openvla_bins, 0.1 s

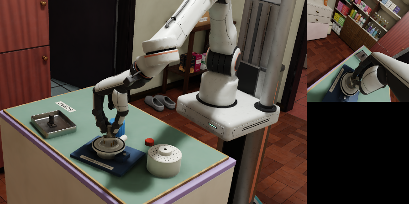R -126 73 1157, -8 91 41, -84 -29 46, 7, tips 22 51 176, 34 79 178, 9 80 178, -14 61 80, -31 59 72. Base. Camera 671, 8 -91 -42

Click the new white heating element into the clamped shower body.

128 128 128 125 158 143 0 128 128 128 128 128 128 128 128 128 128 128 128 128 128 128 128 128 128
